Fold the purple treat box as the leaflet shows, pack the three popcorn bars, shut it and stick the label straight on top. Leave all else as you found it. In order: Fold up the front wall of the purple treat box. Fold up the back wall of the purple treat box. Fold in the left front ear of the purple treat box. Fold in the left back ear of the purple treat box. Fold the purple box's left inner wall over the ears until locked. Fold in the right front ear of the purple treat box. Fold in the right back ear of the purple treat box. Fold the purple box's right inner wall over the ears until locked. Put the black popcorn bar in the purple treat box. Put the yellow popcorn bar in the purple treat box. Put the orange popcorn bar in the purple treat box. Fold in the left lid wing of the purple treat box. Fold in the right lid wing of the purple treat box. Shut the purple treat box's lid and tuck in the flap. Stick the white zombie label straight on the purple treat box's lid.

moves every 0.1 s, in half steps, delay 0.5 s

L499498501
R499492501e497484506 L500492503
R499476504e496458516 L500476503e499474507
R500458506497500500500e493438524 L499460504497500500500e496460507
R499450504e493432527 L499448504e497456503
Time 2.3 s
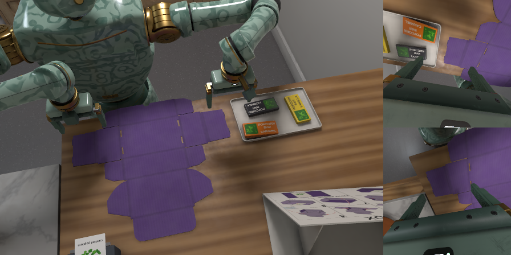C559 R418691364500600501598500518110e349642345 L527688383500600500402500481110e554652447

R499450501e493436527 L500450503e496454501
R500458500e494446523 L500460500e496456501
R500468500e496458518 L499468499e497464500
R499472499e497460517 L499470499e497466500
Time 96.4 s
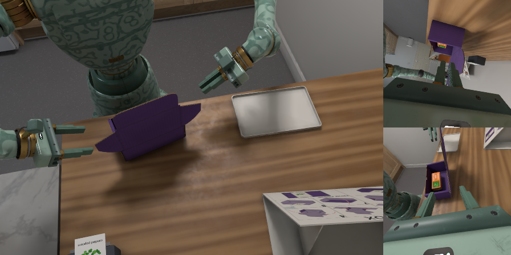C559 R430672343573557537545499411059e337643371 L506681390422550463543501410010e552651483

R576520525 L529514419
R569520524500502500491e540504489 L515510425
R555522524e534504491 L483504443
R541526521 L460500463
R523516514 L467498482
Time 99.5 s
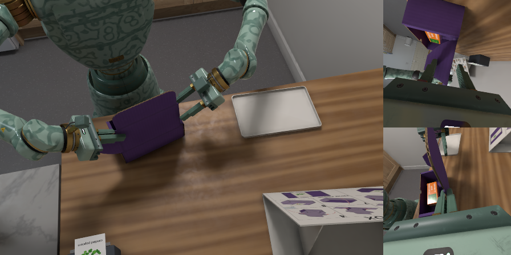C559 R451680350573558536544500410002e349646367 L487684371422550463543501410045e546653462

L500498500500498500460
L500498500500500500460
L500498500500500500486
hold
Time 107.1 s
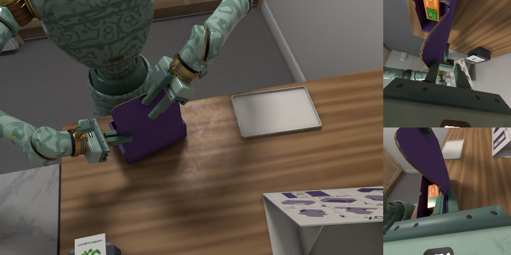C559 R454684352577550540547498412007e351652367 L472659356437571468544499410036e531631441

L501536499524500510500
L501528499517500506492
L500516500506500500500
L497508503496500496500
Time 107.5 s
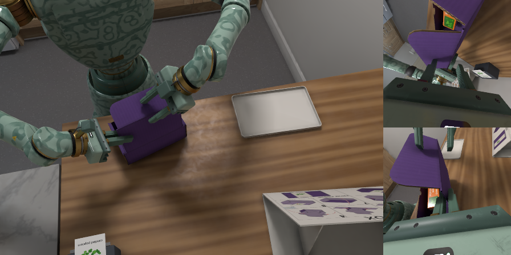C559 R454684352576551540547498412007e351652367 L470668360427567488542529414048e528637437

L499504504493500496500
hold
hold
hold
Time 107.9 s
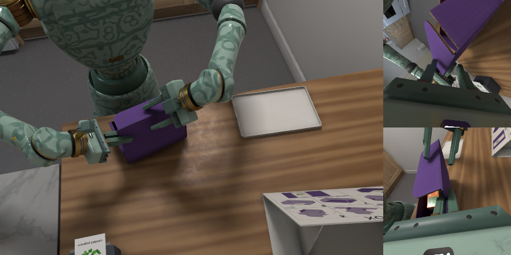C559 R454684352577550540547498412006e351652367 L470674360422562499538547421048e524642432

hold
R500498506501502501532 L500502500
R496498513501502501540 L500500503
R477500517500500500540
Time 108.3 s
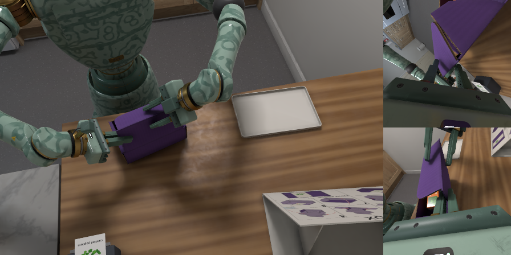C559 R454684352577550539546499411006e351652367 L470675361422562498539546420040e525642433

R458498514500500500530
R443484497 L501504499
R439468479500500500504e459478510 L499504501496500496500
R438460472 L492510517479500487500
R436460470500498500504 L485516535458500477500
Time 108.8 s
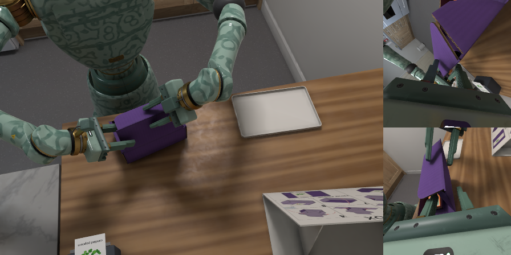C559 R453684353577551539546499411056e350652367 L470674361422562498539546420041e525641433

R436460470 L482522544448498473500
R443464472 L482526544448498473500
R465478482 L482532538448500473500
L485536535448502473500e530488544
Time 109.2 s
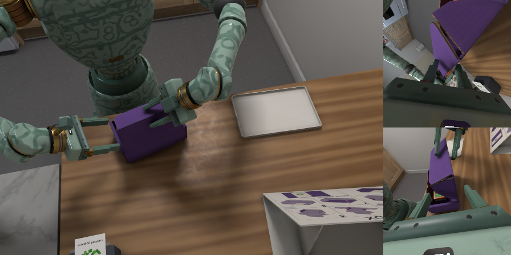C559 R441680351577551539545499411080e341650369 L469675361423564497539543419041e525641434

L487538533450500473500
L489534528456500479500
L489522520470502487500
L494510511487502493500
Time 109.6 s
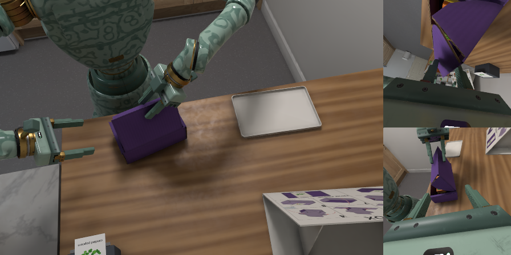C559 R428672345577550539546499411084e334646372 L465679370437571470545503411041e537640446

L497502506
hold
L499500501
hold
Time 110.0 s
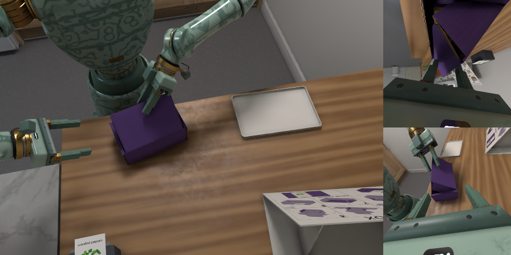C559 R428672345577550539546499411084e333646372 L463685375448568448542467416041e542638455

hold
L497504503496500499500
L499508504492500497500
L499514507484500493500
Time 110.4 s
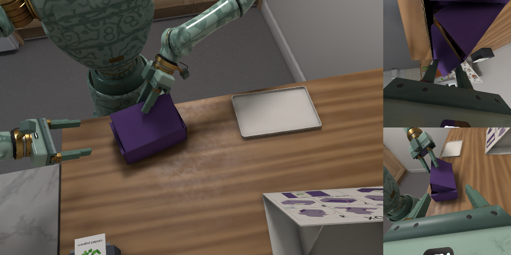C559 R428672345577551539546499411084e333646372 L462686377450566444540461417042e543639455

L497520508480500489500
L496520510479500490500
L496520507482500493515
L493520510497500500500
L492520511516502510513
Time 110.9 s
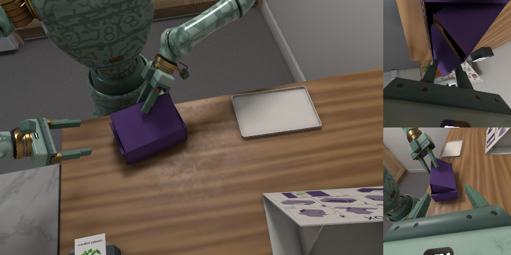C559 R428672345577551539546499411084e333646372 L462687377451565442540458419041e543640456

L492522514525502514500e493482493
L492520514528500514500e494478492
L492522514533500515500e493484487
L494524511534500514500e493490487
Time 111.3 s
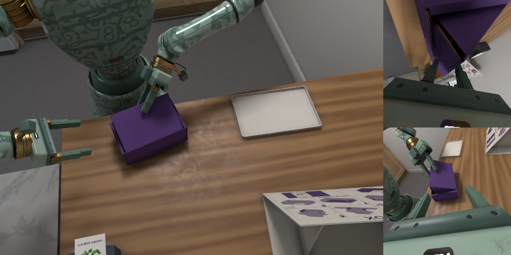C559 R428672345577551539546499411084e333646372 L461692379455559433536444426052e544647457

R500498500 L497522506525500511500
L496520504517500508500
L497514503
hold
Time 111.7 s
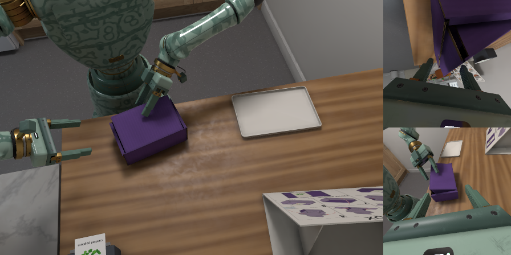C559 R428671345577550539546499411084e333645372 L459696381449564442540459418066e543645456

L501506501
L501506501503500500500
hold
hold
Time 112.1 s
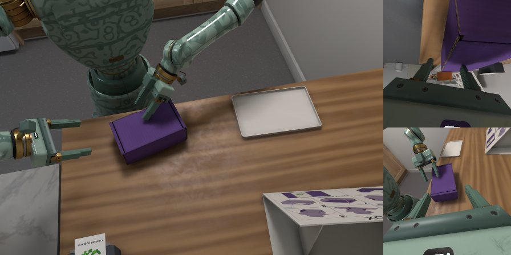C559 R428672345577551539546499411084e333645372 L458701383443569455543479412065e542645454

L500486503
L500468503
L500454500
L506454503503500497484
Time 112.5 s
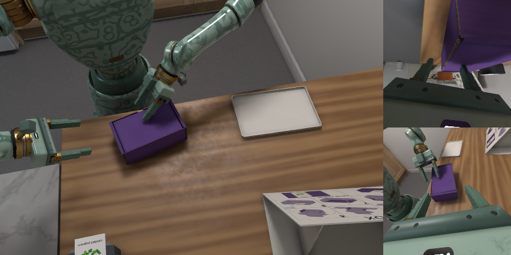C559 R428672345577551539546499411084e334645372 L458701383443569455543479412065e542645454

L531460514510500490500
L559468525518498484479
L572470532524498482500e511448537
L574470534525498480483e506450531
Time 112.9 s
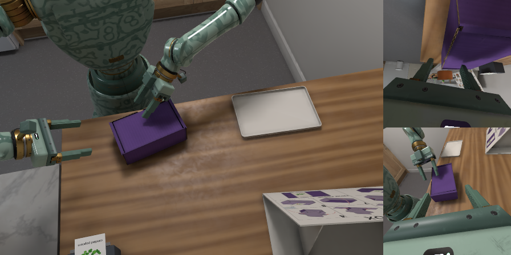C559 R428672345577551539546499411084e334645372 L458697383443569456543480412065e542643454

L575470532525498477500
L576472534525498477484
L574470534525498480500
L567472530523498483500
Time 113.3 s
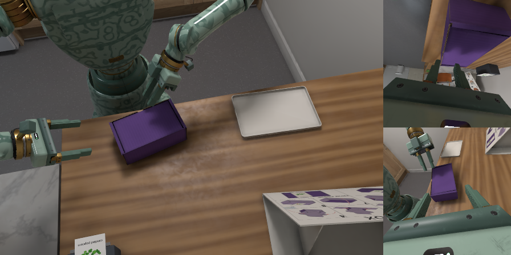C559 R428672345577550539546499411084e333645372 L467688387449577462543485411034e544636458

L544482518516498487500
L520494508
L506498503501500496500
hold
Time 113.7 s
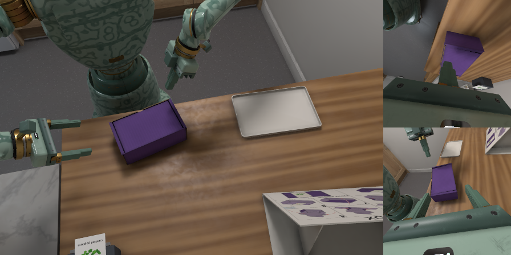C559 R428672345577550539546499411084e333645372 L483682394462590478543496410000e545626465

hold
hold
hold
hold
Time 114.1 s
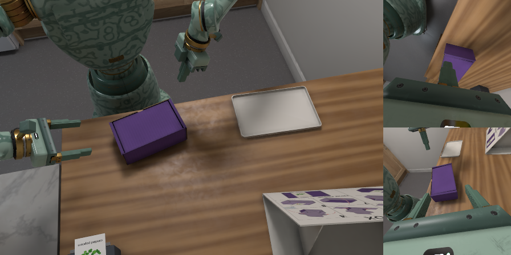C559 R428672345577550539546499411084e333645372 L491679397468594486544501410000e545622468

R500488503e500500503 L500490503e501502501
R499470504e503496506 L500472503e501498504
R499456504499500499500e506488508 L499456504e499492504
R499446504e510480510 L499448504499500499500e497484503
R499450501e510474510 L499450501e494476503
R501458501e511472508 L500458500e494474503
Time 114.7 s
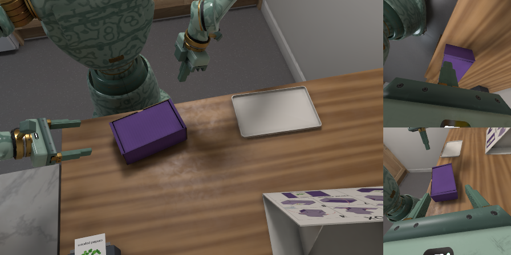C559 R428672345577551539546499411084e333645372 L491678397469594486544501410000e545622468

R500464500e511472508 L500464500e494476503
R500462500e510468510 L500462500e493472504
R500460503e511466508 L499460501e493472504
R500462500e511468508 L500460500e492472503
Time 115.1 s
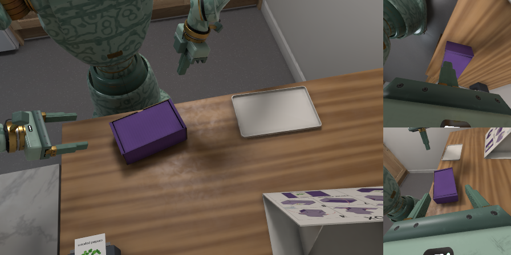C559 R428662345577550539546498411084e335643374 L491670398470594485544500410000e544620469

R501464499e513470507 L501466499e493476501
R501476499e511476508 L501476499501500501500e494484500
R500490500501500501500e510488507 Le496494499
R500500500 L500498500
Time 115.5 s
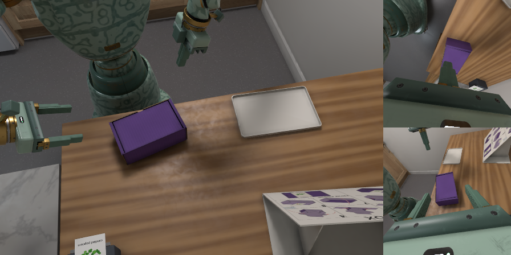C559 R428655345577550539546499411084e337636375 L491662398470594485544500410000e543614469

hold
hold
hold
R503520477527526487492
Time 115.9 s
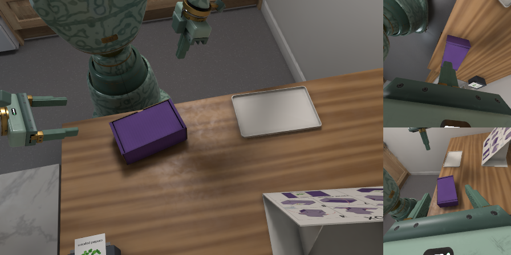C559 R428646345577550539546498411084e340630377 L491654397469594486544501410000e541609469

R506546449555552479484
R503560432565560474500
R504558431566562473492
R504560431566562473500
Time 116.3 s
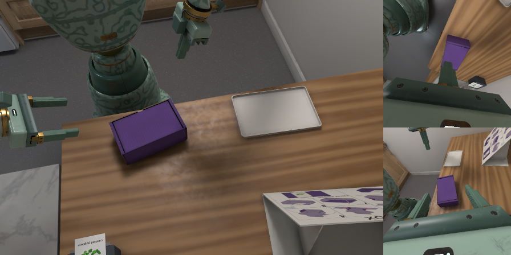C559 R428647345577551540546500411084e341630377 L491654397469594486544501410000e541609469

R500562429566562473493
R497564426566562473500
R496566428566562476492
R496568428566562476500
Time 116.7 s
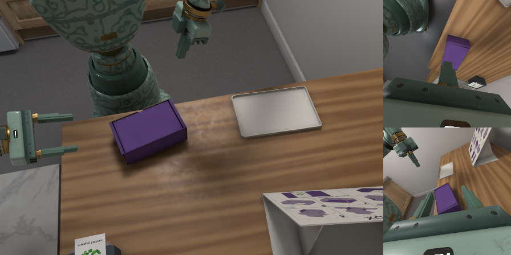C559 R429655336592530527520525405068e339641380 L491654397469594486544501410000e541609469

R493570428566564473492
R491572429565564474500
R490574431566562476493
R488572435564558476500
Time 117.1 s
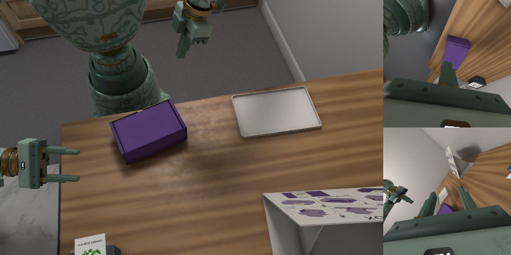C559 R429668321599506491489567427053e339657387 L491654397469594486544501410000e541609469

R489566443557554480500
R493544465538536487500
R496520484517518494500
hold
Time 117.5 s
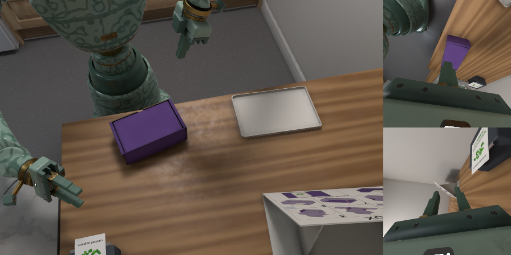C559 R428681307589502454481593468037e344668393 L491654397469594486544501410000e541609469

hold
hold
R501504487
R506510475
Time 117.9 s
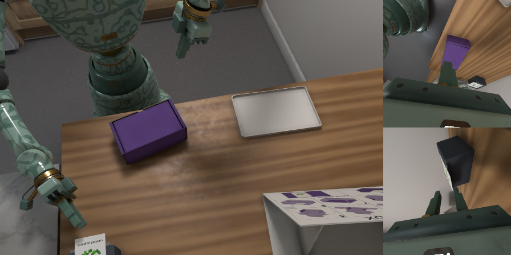C559 R426696293564517425495598518030e352669392 L491654397469594486544501410000e541609469

R511512475
R514508477
R514506480
R516502482
